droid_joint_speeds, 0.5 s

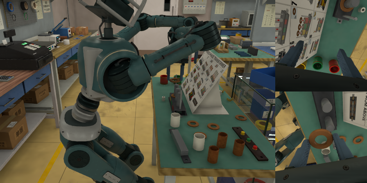R joints 116 7 -97 100 -62 92 14, 341 15 169, -5 -16 -99, 97 -25 -1, 51. L joints 120 38 -108 90 113 -91 -58, 490 196 198, 0 0 -100, -96 27 0, 74. Torso joints 253. Base. Camera -86 -971 525, 22 90 -37, 97 -24 0

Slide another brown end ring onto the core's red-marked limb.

[-0.16, 0.09, -0.15, 0.05, -0.20, -0.12, -0.07, 0.58, 0.00, 0.00, 0.00, 0.00, 0.00, 0.00, 0.00, 0.33, 0.000, 0.000, 0.000, 0.000]
